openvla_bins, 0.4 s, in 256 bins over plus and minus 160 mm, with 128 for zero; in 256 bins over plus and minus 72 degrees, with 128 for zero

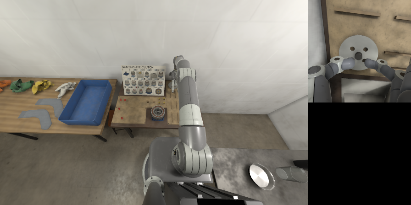R 216 -210 1130, 0 54 84, 4 84 -54, 20, tips 0 -23 158, 30 123 159, 0 21 161, -30 124 157. Camera 873, 0 -55 -84

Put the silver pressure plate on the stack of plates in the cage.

128 135 139 128 128 128 33 128 128 128 128 128 128 128 128 128 128 128 128
